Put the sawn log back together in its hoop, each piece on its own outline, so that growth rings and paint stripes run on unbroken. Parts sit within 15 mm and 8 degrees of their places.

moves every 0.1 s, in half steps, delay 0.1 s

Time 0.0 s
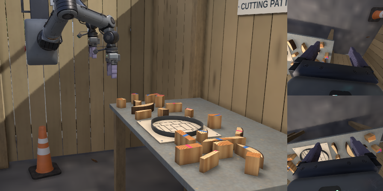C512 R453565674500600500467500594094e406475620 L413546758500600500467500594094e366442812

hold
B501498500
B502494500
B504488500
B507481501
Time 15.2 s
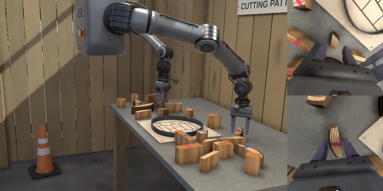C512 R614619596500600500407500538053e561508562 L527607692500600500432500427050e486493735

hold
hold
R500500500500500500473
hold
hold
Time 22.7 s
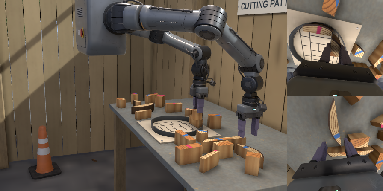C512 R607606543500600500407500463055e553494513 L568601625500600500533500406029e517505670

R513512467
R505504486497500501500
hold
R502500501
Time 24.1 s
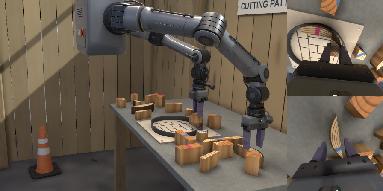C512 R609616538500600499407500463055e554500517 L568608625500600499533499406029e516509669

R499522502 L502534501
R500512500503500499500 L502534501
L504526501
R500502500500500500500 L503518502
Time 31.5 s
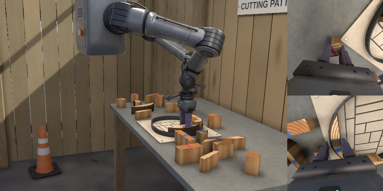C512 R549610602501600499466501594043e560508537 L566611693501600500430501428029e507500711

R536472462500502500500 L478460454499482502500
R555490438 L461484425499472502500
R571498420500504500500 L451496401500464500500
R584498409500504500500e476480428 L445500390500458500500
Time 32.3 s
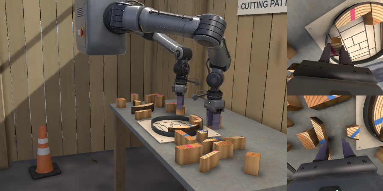C512 R579606570500600500471500596043e552499513 L546605652500600500478500403029e508504706

R539500457 L441502384500454500500
R521500476500502500500 L442502383500454500500e526510426
R508500491 L443500386500456500500e531494412
L447502396500458500500e524496415
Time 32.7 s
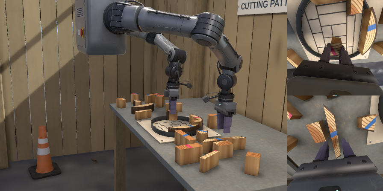C512 R585605563500600500472500596043e551498510 L533605626501600500512500401029e514507690

L454510411499464502500e512516426
L467512434499474502500e504522445
L481510460500484500500
R500500500 L491506482500492500500
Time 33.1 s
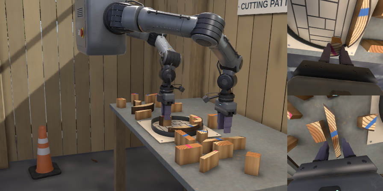C512 R585605563500600500472500596043e551499510 L525608611500600500532500405029e516510678

hold
hold
hold
hold
R500510500 L500506500498500499500
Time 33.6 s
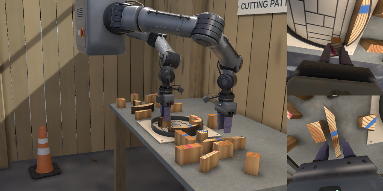C512 R585605563500600500472500596043e551499510 L525608610500600500533500406029e515511677

R500520500 L500514500
R500528500 L499522502
R500532500 L500526500
R500532500e507510515 L500524500
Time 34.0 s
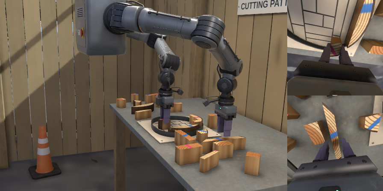C512 R585611563500600500472500596043e551501512 L525612610500600499533499406029e515513677

R500528500 L498518499
R502518501 L498514499
R500512500 L498514499
L498512499
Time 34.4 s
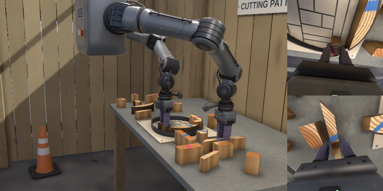C512 R585616563500600500472500596043e552503514 L524616610500600499533499406029e514516676

R500502500 L498506499
R500500500
hold
hold
R500500500500500500474 L500502500500500500518
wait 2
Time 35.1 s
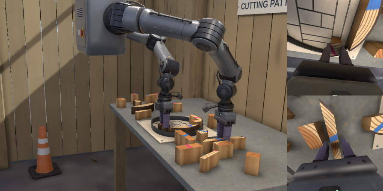C512 R585616563500600500472500596043e552503514 L524617610500600499533499406029e514516676

hold
hold
hold
hold
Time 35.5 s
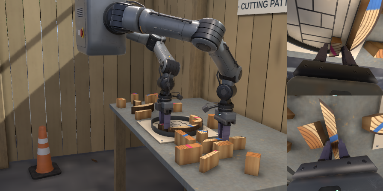C512 R585616563500600500472500596024e552503514 L524617610500600499533499406047e514516676

R500500500500500500492
R500494500 L500492500
R500484500 L500480500
R499460502500498500500 L499466502
R498428503500494500500 L497454508500498500500
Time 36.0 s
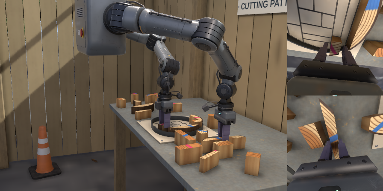C512 R585614563500600500472500596024e552501512 L524614610500600499533499406047e515514677

R494414508500480500500 L490458525500496500500
R486424520500462500500 L481480550500494500500e502468547
R476450532500442500500e505470506 L468496575500490500500e496464565
R467478541499424502500e512480518 L456500600502486501500e483476592
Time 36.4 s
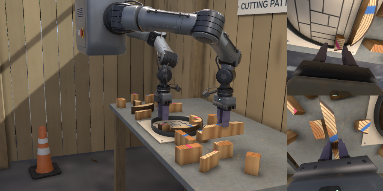C512 R583597566501600500452500588024e551494510 L521607618501600499537499407047e515507687

R464494546499414502500e515494525 L451500614501486503500
R462500549500410500500e517494531 L448500619499486502500
R462500549500408500500 L448500619500484500500e439498618
R463500547500408500500 L448502619500484500500e425502613
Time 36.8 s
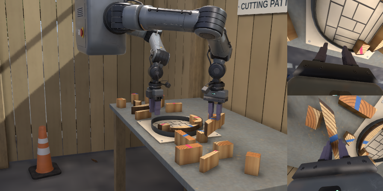C512 R575595576500600500408501539024e555492516 L510607643501600499547499412047e504505713

R461500546500408500500 L449502618502486501500
R462498549500406500500 L451500614502486501500
R463500547499406502500e519492550 L457500602500488500500
R462500549499408502500e518490551 L465502580500490500500
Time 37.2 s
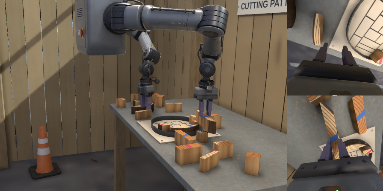C512 R567595586501600500403501477024e557491522 L500607666500600500556500417047e490504731

R463500547500408500500e517488550 L476502554500492500500
R462500545500406500500 L489500527
R463498547500406500500 L496500509
R462498549500408500500
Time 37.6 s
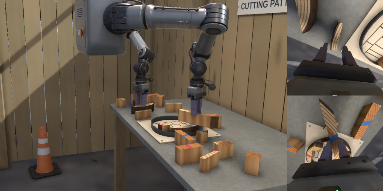C512 R557596598500600500450500414024e562489536 L494607679501600499560499420047e476501741

R464500546500412500500
R466504542500416500500e508490556
R471508536502428501500e506492552
R479512527501450503500
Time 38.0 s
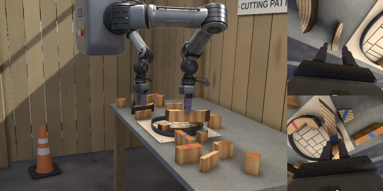C512 R550596607501600500507500400024e563488546 L494607679500600499560499420047e476501741

R487512515500470500500
R495506507500486500500
R500500500500496500500
hold
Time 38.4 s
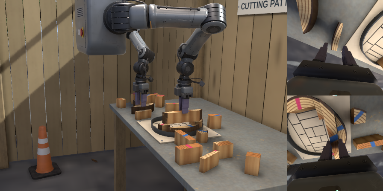C512 R547598611500600500533500406024e564488552 L494607679500600499560499420047e476501741

hold
R500500500
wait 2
R500506500 L501510503
R500514500 L501520503
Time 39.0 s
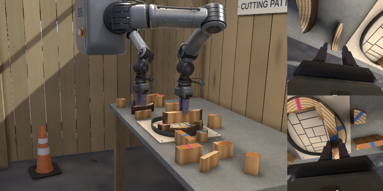C512 R547599610500600500533500406024e564488552 L494608679501600499560499420047e476502741

R500522500 L499530502
R500526500 L500536500
R500530500 L502534501
R500534500 L500530500502500501500
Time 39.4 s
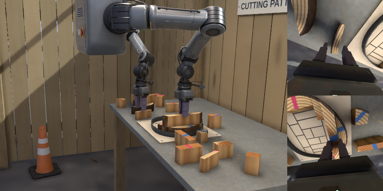C512 R547604610500600500533500406024e564492553 L494615679500600499560499420047e476506740

R500536500 L500522500
R500534500 L500512500
R500526500 L500504500
R500518500 L500502500
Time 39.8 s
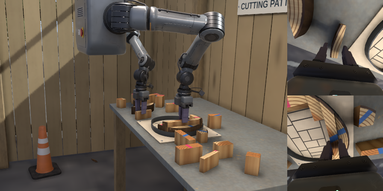C512 R547611610500600500533500406024e563497554 L494619679500600500560500420047e477508739

R501510498
R500504500
hold
R500500500
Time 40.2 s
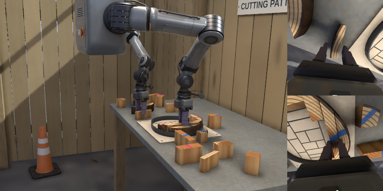C512 R547614610500600500533500406024e563499554 L494619679500600500560500420047e477508739

hold
hold
R500500500500500500516 L500500500500498500472
hold
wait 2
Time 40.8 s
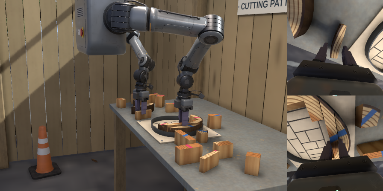C512 R547614610500600500533500406024e563499554 L494619679500600500561500421047e477508739

hold
hold
hold
hold
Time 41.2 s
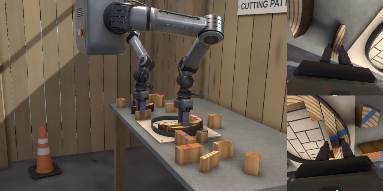C512 R547614610500600500533500406040e563499554 L494619679500600500561500421026e477508739

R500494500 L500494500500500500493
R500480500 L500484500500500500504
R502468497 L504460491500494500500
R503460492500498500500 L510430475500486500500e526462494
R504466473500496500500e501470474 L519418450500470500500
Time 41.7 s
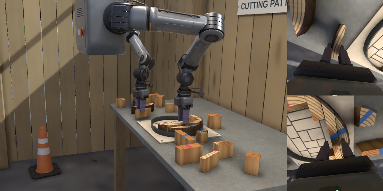C512 R547609610500600500533500406040e564494552 L495612678500600500564500423026e479504739

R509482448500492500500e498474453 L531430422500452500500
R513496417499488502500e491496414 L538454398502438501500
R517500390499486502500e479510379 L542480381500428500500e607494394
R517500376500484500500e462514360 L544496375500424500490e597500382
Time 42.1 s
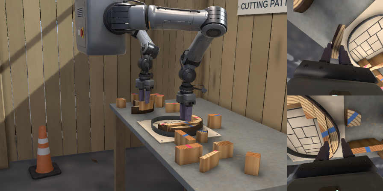C512 R550605596500600500540500408040e561492534 L502599659500600500588500453027e499501722

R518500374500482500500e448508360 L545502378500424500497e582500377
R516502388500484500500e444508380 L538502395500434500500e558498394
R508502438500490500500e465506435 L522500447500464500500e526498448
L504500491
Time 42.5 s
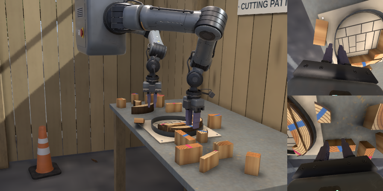C512 R553605570500600500550500414040e551494509 L511599635500600501600500502020e511501701

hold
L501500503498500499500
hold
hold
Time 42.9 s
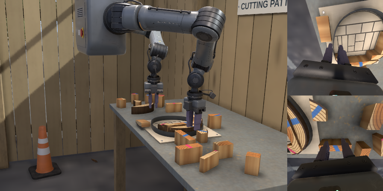C512 R553605571500600500551500414040e551494510 L511599635500600500600500504020e511501702

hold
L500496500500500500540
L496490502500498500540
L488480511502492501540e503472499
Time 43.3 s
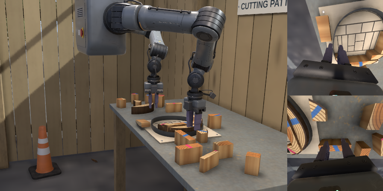C512 R553605571500600500551500414040e551494510 L511599635500600500600500504020e511500702

L475474519506486502540e508454496
L454484536511474502532e506458495
L436500548512464503500e502472504
L445528542511470502500e501504503
